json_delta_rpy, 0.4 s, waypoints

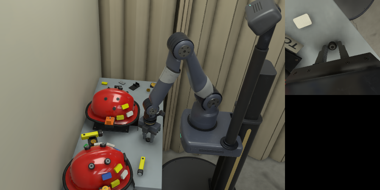R 349 104 16, 0 0 -100, -86 51 0, 34. Base. Camera 362 1166 1125, 2 -79 -61, -100 -7 5

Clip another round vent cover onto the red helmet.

{"arm": {"position": {"x": 0.1, "y": -0.1, "z": -1.9}, "rotation": {"roll": 0.0, "pitch": -0.1, "yaw": 0.0}, "grip": 0.00}, "base": {"forward": -0.1, "left": 0.0, "turn_left": 0.0}}
